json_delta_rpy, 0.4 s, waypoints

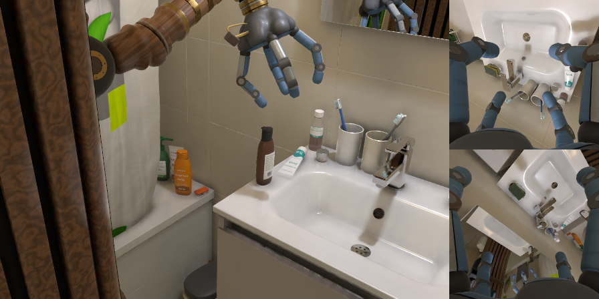R 693 -474 1468, 0 0 -100, 0 100 0, 195, tips 0 -110 179, 109 0 179, 0 109 179, -109 0 179. L 519 -56 1204, 7 -50 -87, -68 61 -40, 109, tips 0 65 179, 65 0 179, 0 -64 179, -64 0 179. Camera -276 -533 1517, 69 57 -46, 64 -76 2

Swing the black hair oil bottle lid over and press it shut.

{"right": {"position": {"x": 0.7, "y": 0.5, "z": 0.0}, "rotation": {"roll": -0.1, "pitch": -0.1, "yaw": 0.0}}, "left": {"position": {"x": -0.9, "y": -1.5, "z": 0.6}, "rotation": {"roll": -0.2, "pitch": 0.2, "yaw": -0.2}, "thumb": {"thumb_x": 0.0, "thumb_y": -0.2, "thumb_z": 0.2}, "index": {"index_x": 0.4, "index_y": 0.0, "index_z": 0.0}, "middle": {"middle_x": 0.0, "middle_y": -0.8, "middle_z": 0.0}, "ring": {"ring_x": 0.2, "ring_y": 0.0, "ring_z": 0.0}}}
